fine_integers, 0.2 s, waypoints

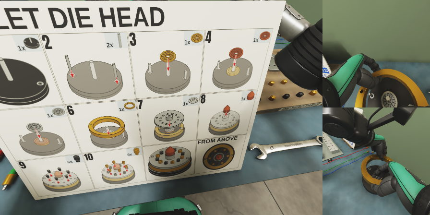R 646 51 134, -24 38 -89, 85 53 0, 14, tips 15 32 124, 25 61 126, 5 60 125, -10 43 56, -22 42 51. L 762 130 130, 29 -29 -91, -84 -54 -9, 12, tips 17 -32 124, 24 -59 125, 8 -58 125, -10 -43 56, -22 -42 51. Base. Head -5 36. Camera 199 -7 296, 62 -7 -78, -8 -100 2
64597,5121,13441,-13167,-23766,-3146,1384,1481,3184,12379,2456,6115,12555,511,6021,12503,-1014,4261,5603,-2182,4171,5065,76232,12951,13036,25859,-14460,6104,1171,1669,-3214,12353,2395,-5950,12479,841,-5820,12460,-992,-4303,5619,-2180,-4168,5110,0,0,0,-833,6334

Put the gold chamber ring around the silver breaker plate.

64857,5206,13180,-13094,-23822,-3150,3,2201,7413,9969,1970,3502,11319,521,4337,11663,-1054,4211,5578,-2140,4171,5053,76509,13042,12775,25936,-14373,6232,0,2247,-7407,10050,2072,-4245,11763,458,-3913,11357,-1007,-4289,5590,-2118,-4086,5172,2,7,2,-804,6334
